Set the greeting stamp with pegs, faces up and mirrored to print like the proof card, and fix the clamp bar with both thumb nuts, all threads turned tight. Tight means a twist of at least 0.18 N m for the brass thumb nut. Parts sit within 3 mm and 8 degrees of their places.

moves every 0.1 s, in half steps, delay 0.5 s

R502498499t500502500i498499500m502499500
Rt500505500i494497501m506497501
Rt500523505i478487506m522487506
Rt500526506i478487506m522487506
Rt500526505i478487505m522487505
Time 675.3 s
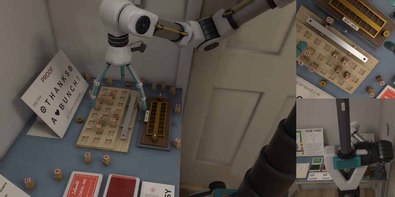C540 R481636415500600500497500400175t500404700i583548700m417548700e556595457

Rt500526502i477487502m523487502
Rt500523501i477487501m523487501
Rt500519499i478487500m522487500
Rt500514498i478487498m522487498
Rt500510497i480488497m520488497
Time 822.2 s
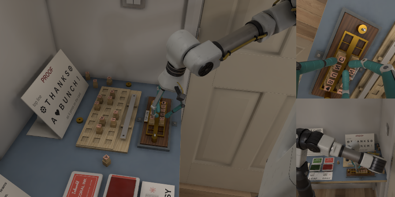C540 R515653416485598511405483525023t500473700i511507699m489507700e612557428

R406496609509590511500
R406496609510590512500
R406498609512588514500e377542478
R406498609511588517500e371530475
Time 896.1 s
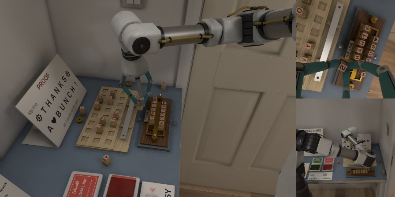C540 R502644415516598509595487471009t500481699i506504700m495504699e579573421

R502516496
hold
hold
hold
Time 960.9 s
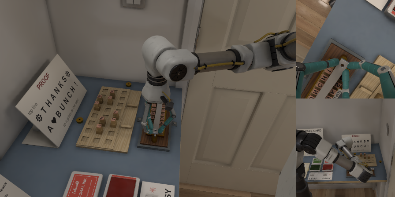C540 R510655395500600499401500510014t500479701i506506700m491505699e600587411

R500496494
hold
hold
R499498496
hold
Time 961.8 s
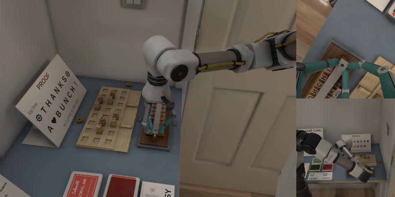C540 R510654395499600499400500508014t500478701i506506700m491505699e600586411

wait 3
R502502496
R502508496
R502512493502500499500
R500512494
R500512494504498499500
R500510494507498499500
R500510494510500499500
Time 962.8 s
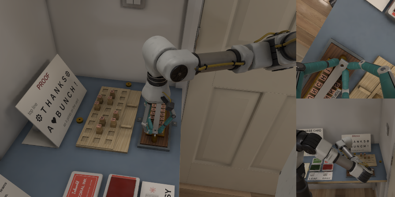C540 R510655395499600499400499508014t500478701i506506699m491505699e600586411

R499510493512500498500
R501514492513500497500
R501514492514500498500
hold
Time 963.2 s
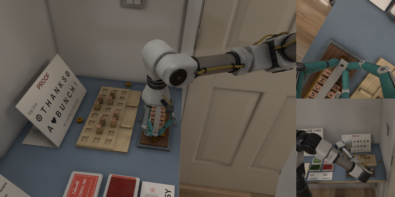C540 R510657395500600500400500508014t500478701i506506699m491505699e600588410

hold
hold
hold
Rt500493499i503502500m500500501
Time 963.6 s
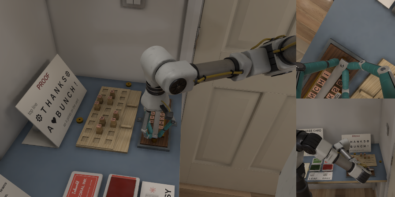C540 R510660394501600507400501507014t500479701i506506699m491505699e598590409

Rt500494499i505503500m499501501
Rt500495498i507504500
Rt500492500
Ri499499500m501499499
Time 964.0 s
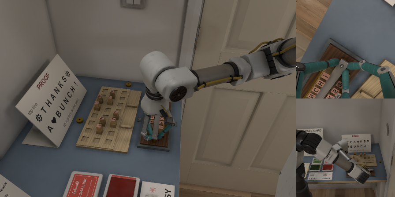C540 R510661394501599511400501507014t500479701i506506699m491505699e597591408

Rt500495501i496498500m501498499
Rt500499501m502497498
Ri498499500m502496498
hold
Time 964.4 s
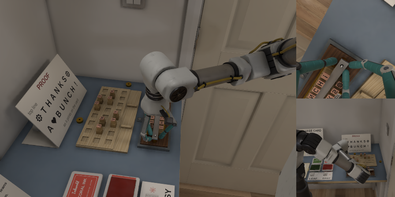C540 R510661394501599511400501507025t500472699i512510699m490507700e597591408

Rm501496499
Rm501497500
Rm500497501
hold
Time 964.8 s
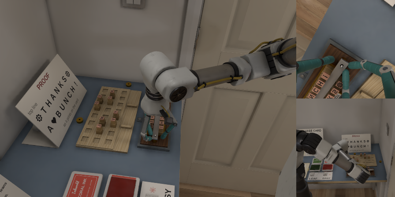C540 R510661394501599511400500507024t500467701i508508699m491505700e597591408

Rm499498501
R499498498
R497496497m499498500
R497484497m499499499
R500468497m500500498
R500452497m500502498
R500448497t500502499i500499500m500501499
R500460497t500503499i501498500m500501501
Rt500503499
Rt500502500
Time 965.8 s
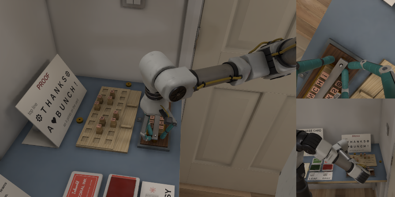C540 R509660394501599511400501507024t500467701i508508699m490504700e597591408

hold
Rt500501500
R496496498t500507500i511506500m490506500
R483486504500492500500t500506500
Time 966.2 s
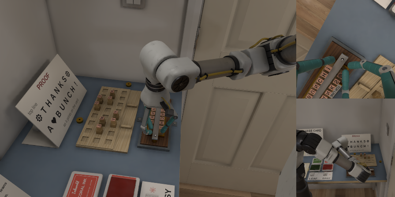C540 R509652394501599511400500507023t500469700i509506699m490506699e596589410

R461476512498484501500m491505500
R424478528498468501500
R390486541496454501500
R364494553497444503500
R352496554495438504500
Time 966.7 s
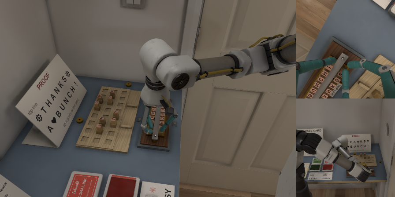C540 R509652394501599511400501507026t500474700i514508699m486508700e595589410

R351496556497436505500
R349496557498436507500
R349496557499436508500
R352498557499438508500
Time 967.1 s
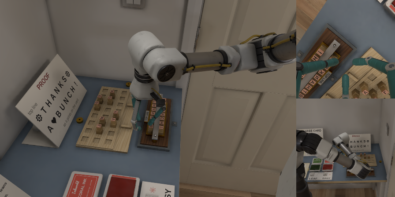C540 R495649400499600509401500486034t500476700i520512699m480511700e582588412

R364508553501442507500
R383524544501450507500
R422544529502466506500
R462560514
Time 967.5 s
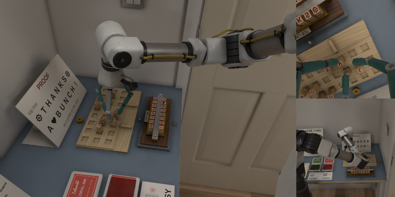C540 R471649409495600505411498454034t500476700i520512699m480511700e566586412

R491564502
R502558499
R503536497
R503518497501500502500
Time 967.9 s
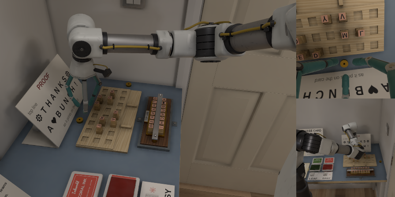C540 R446651418490600501433494426034t500476700i520512699m480512700e545580409

hold
hold
hold
R502510496t500503499i498498499m503498499
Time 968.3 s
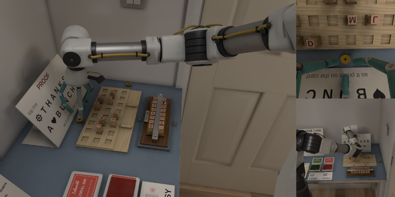C540 R441662420489599501438494421034t500476700i520512699m480512700e540582404

R503520495t500508498i492495498m509495498
R503530495t500502499i498499499m503499499
R502528496t500506499i493496498m507496498
R500520497t500496501i504502501m496503501
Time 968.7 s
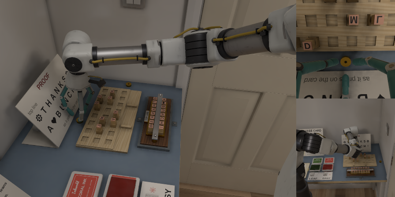C540 R441664420488599501439494421034t500476700i520512699m480512700e540583404

Rt500497501
Rt500496501i505503502m494503502
Rm496502501
Ri501501501
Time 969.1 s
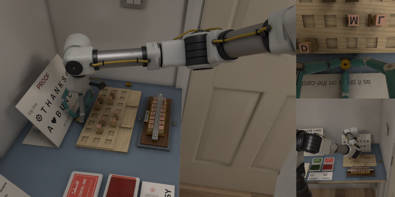C540 R441667420488599501438494421022t500482698i515508698m486508698e540584403

Rt500498501
Rt500503501i497499501m503498501
Rt500504500i496498500m504498500
R502500499t500505500i496498500m505497500
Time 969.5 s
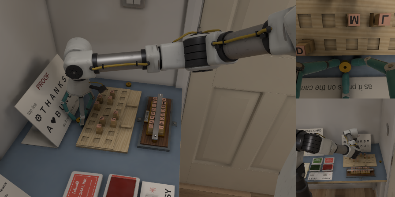C540 R441669420488599501439494421029t500480699i518510699m481511699e540585402

Rt500506500i495497500m505497500
Rt500500501m501499500
Rt500504498i494497498m506496497
Rt500509496i488493495m513492494
Rt500515494i483490492m519490492
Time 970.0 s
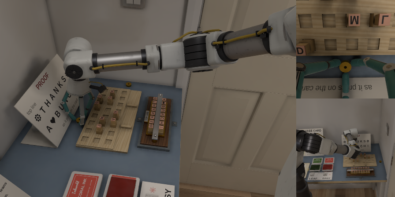C540 R441669420488599502438494421023t500483700i515509700m484509700e540585402

Rm518491493
Rt500513496m517491494
hold
Ri484489493
hold
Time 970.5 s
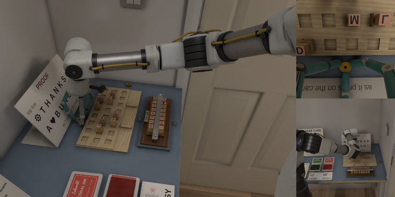C540 R441670420488599501439494421020t500484699i514508699m485508699e540585402

hold
R503474497
R503448497m518492494
R502414499m515494495
R506398495500494500500t500508498i490491496m508498498e512464532
R532406486503466497500
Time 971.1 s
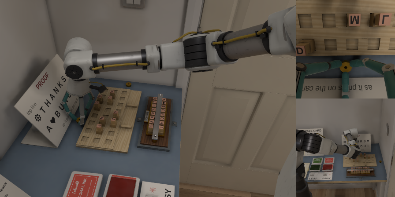C540 R441670420488599501438494421019t500484699i514508699m485508699e540585402

R565428474505434493500i490490496
R595460461505406490500i490489495
R610480457504392489500t500509497i488488494m509496496
R616494454502384490500t500511497i485488494m511496496
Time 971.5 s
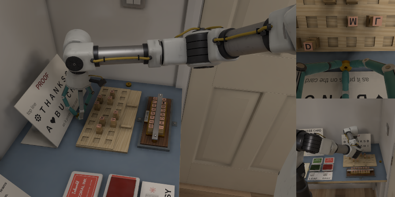C540 R442658420488599502439494421017t500485698i513509699m488507699e542581406

R616498454499382490500t500512496i483487493m512494495
R617498453498382491500
R617498453496382493500i484487493
R617498453494382492500
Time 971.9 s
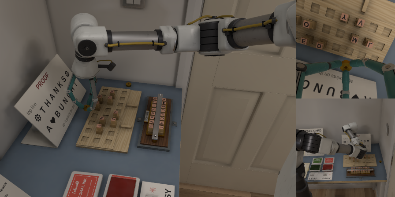C540 R456649415492600500483499402017t500484699i514508699m489507699e554577415

R617498453494382492500t500510497i487489495m509496497
R615496453492382494500t500509497i489490495m507497497
R615498453490382495500t500508498m506497498
R612500455487386498500t501509497i486488494m507496497
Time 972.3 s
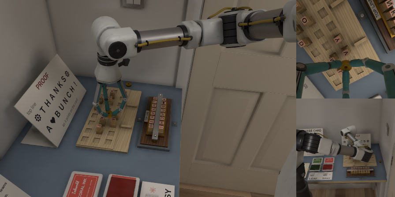C540 R474649408497600497544499410017t500485699i514508699m489507699e566573420

R603504460487396498500t501511496i485487493m509495496
R578514468490422498500t501513496i483486493m511494496
R547524478493450498500t501512496i483486492
R524522488496476498500t501510497i486488494m508496497
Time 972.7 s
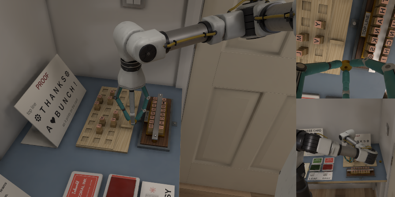C540 R495649400504600494592494462017t500485699i515508699m489507699e579567424

Rt501508497i489490495m504498498
R502500496499498498500t501508498i488490495
Ri487489494
hold
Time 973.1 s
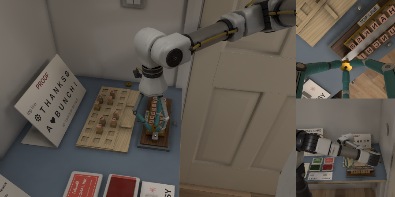C540 R513651393509599492597493522017t500485698i514508699m489507699e591562426

Rt501507498i490492496m503498499
Rt500503499i497497499m501500500
Rt500500499i501500500m500501500
Rt500499500i502500500m499501500
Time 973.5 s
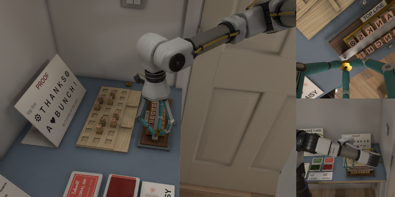C540 R514653392511599491596492526017t500484699i514508699m489507698e592563425

Rt500498500i502500500m498501500
Rt500497500i502501500m497502500
Rt500491500i507505500m491505500
Rt500493501m491505501
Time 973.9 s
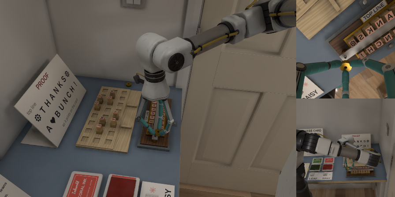C540 R514653392511599491596492526019t500484699i515509699m489507699e592563425

Rt500495501
hold
Rt500499500
Rm499500500
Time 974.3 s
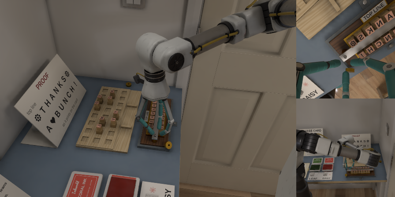C540 R514653392511599491596492526024t500481699i517509699m486508699e592563426

hold
hold
R502480499
R502460499
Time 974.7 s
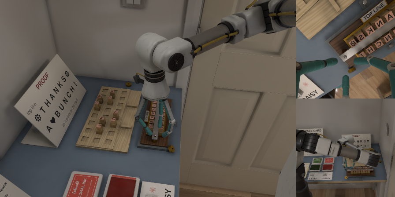C540 R514653392511599491596492526039t500474700i523513699m478513699e592563426

R500432497
R500418497
R500420497
R500436497
R500462497
R500482497500500500500
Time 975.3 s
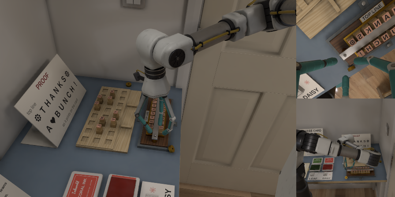C540 R514647393511599491596492526040t500474699i523513699m478513700e592560426

hold
hold
hold
R500484497502512499500
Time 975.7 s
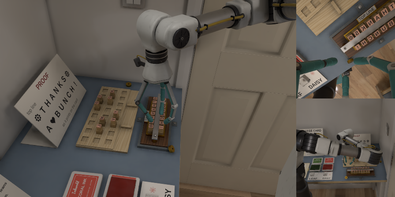C540 R514636393511599491596492526040t500474699i523513699m477513700e593556428

R500472497503530497500
R500468497506560495500
R502476496509586492500
R500486497512602490500e504494502
R500492497512608490500e501492502
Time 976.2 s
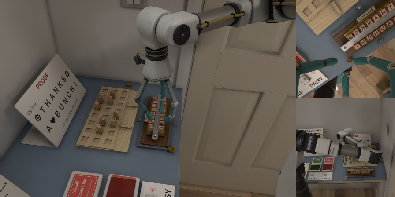C540 R514635393510599491596492526040t500474699i523513699m477513700e593556428

R500496497512608490500e503496500
R500498497512606490500
R500498497511590491500
R500498497508570494500
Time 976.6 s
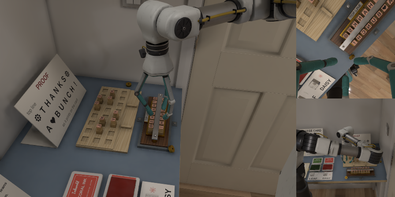C540 R514631393510599491599490496040t500474699i523513699m477513700e593555428

R500498497505542496500
hold
hold
hold
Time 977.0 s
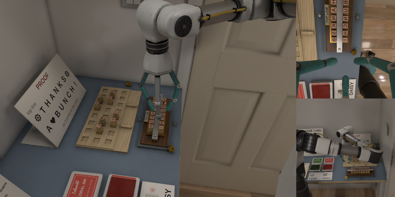C540 R514630393510599491575486436040t500474699i523513699m477513700e593555428

R500498497500500500500
R500498497500504500500
R502496496502520499500
R502496496505542496500
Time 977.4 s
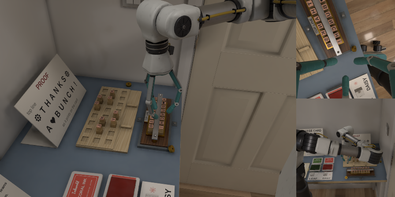C540 R514631393511599491550487415040t500474699i523513699m477513700e593555428

R500496497508568494500
R500498497511586491500
R500498497511598491500
R502498496512602490500
R502498496512604490500
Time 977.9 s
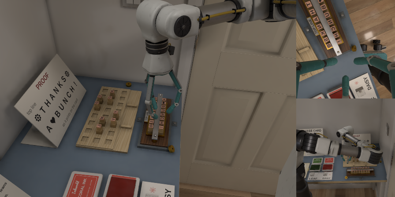C540 R514631393511599491547487413040t500474699i523513699m477513700e593555428

R500498497512602492500
R500498497510586494500
R500498497508566494500
R500498497505538496500
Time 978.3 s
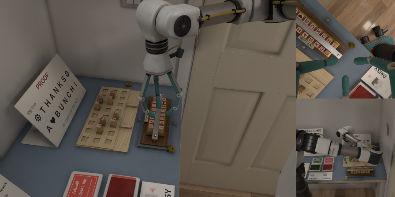C540 R514630393511599491502491400040t500474699i523513699m477513700e593556428

R500498497502518499500
R500498497
hold
hold
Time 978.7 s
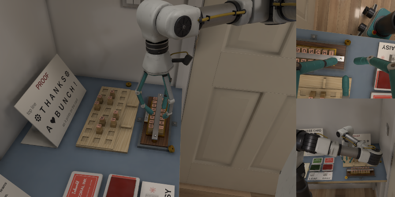C540 R514630393510599491444498417040t500474699i523513699m477513700e593557427

R506516495501492502500
R515536490501480504500
R536562480503458510500
R555574472504438515500
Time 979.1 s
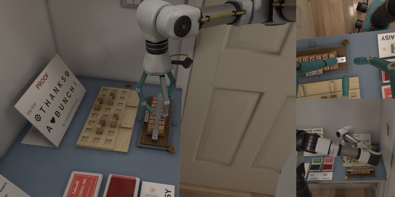C540 R514631393511599491431501428040t500474699i523513699m477513700e593558427

R567580464507420518500
R568578463507418518500
R552576472506436513500
R530572483504462507500
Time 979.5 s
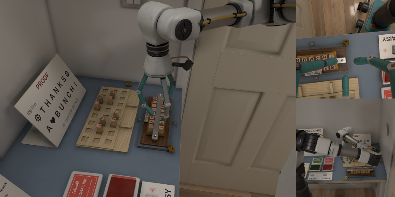C540 R515635392510599492436500423040t500474699i523513699m477513700e596559426

R512564492
R503552495e499512496
R502532496
R500514497501500502500
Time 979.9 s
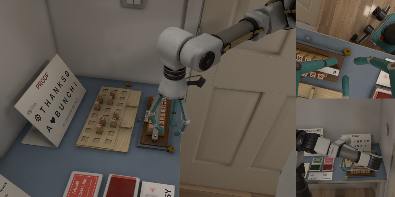C540 R524647388503600498471499404040t500474699i523513699m477513700e604559425

hold
R500498497
hold
R500500497
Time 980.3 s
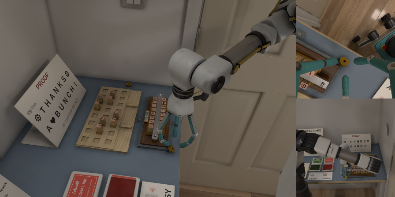C540 R528660386500600500487500401040t500474699i523513699m477513700e607562423

R500512497
R500526497
R502536496
R502538496
R501530492
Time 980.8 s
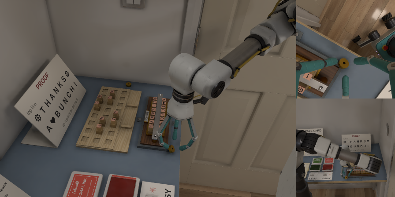C540 R528661386500600500487500401040t500474699i523513699m477513700e607562423

R497518487
R496506483
R499500480
R499498480
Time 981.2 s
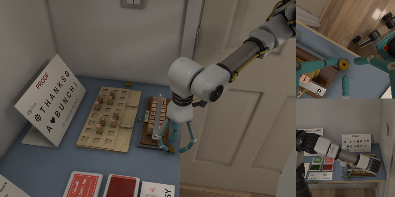C540 R528665386500600500487500401040t500474699i523513699m477513700e606564422

R499498480
R496498480
R498498479
R496498480
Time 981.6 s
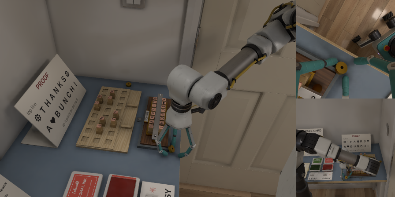C540 R527670384500600500487500401040t500473700i523513699m477513700e605567421

R497498481
R494498481
R494498481
R492498481
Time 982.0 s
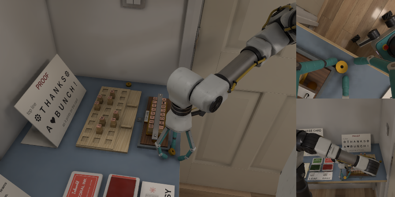C540 R527670381500600500487500401040t500473700i523513699m477513700e604569421

R493498482
hold
hold
hold
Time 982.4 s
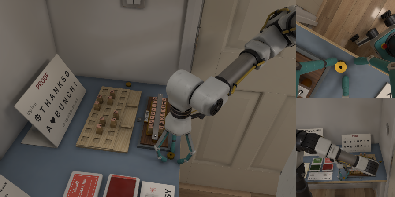C540 R526670378500600500487500401040t500473700i523513699m477513700e603571420

R500498497
hold
Rt500503500i499499501m502499500
R498498501t500505500i497498501m504498500
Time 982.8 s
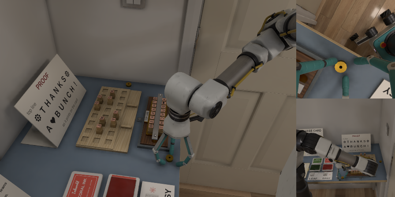C540 R525670376500600500487500401040t500473700i523513699m477513700e601573419

R497500505i496498500
R495500510t500503499i496498499m503498499
R496500511t500507498i491495497m509495497
R496500508t500501500i499500500m501500500
Rt500499501m498501501
Rt500497502i503502502
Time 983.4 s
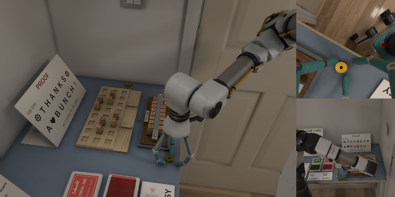C540 R525670376500600500487500401036t500476700i522512700m479512699e601573419

Ri502501501m497501501
Rt500498501i502501501
Rt500502500i499499500m502499500
Rt500506500i496498500m504498500
